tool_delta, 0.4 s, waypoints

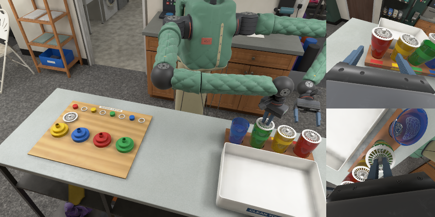R 501 786 773, 0 100 0, -66 0 75, 13. L 739 834 820, -24 34 -91, -97 0 25, 92. Base. Camera 987, 1 67 74, 100 -1 0

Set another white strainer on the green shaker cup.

R502502500500500500496 L500500500 B500500500
